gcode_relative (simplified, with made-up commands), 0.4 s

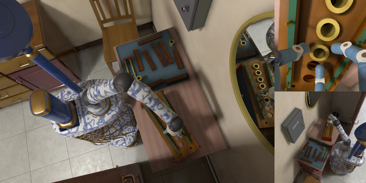R 467 -312 149, 1 -2 -100, 100 0 1, 43, tips 0 -30 147, 26 15 146, -26 14 146. Base. Camera 341 -434 1400, -1 33 -94, 95 -29 -11

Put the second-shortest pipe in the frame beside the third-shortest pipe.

G91 G1 X-14.3 Y66.6 Z33.5 A0.0 B0.0 C0.0 S48.4
M100 (thumb) 0.0 -1.7 0.0
M100 (index) 2.4 1.8 0.0
M100 (middle) -1.2 1.7 0.0
